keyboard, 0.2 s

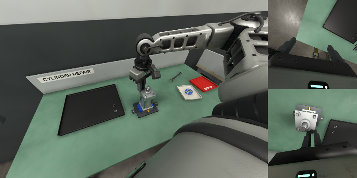R 37 319 328, 0 100 0, -74 0 -68, 12. L -408 223 77, 0 100 0, 84 0 54, 110. Base. Head -33 45. Camera 476, 0 71 71, 100 0 0

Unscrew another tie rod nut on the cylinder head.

R> a1 s2 q24 x12
